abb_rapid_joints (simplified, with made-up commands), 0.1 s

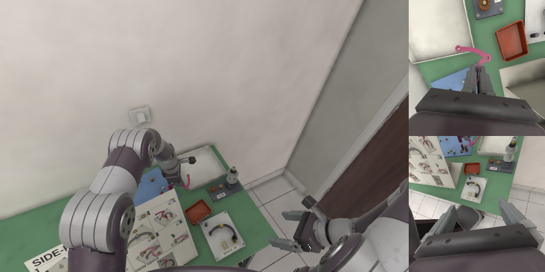R joints 53 6 33 134 64 43 15, 266 -233 256, 36 55 -75, 79 -61 -7, 94. L joints -5 41 36 71 16 28 85, 515 120 119, 6 -14 -99, -100 -7 -6, 10. Torso joints 809. Base. Camera 25 0 889, 72 1 -70, 1 -100 0
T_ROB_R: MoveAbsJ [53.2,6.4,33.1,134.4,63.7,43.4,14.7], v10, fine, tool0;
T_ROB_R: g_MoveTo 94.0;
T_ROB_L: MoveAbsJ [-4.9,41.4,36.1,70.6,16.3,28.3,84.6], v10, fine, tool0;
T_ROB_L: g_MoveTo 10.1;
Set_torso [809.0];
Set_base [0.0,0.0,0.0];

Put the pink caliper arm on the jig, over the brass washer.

T_ROB_L: MoveAbsJ [-9.3,39.9,36.8,72.9,19.9,24.6,94.5], v300, fine, tool0;
T_ROB_L: g_MoveTo 0.3;
Set_base [-0.1,0.2,0.0];
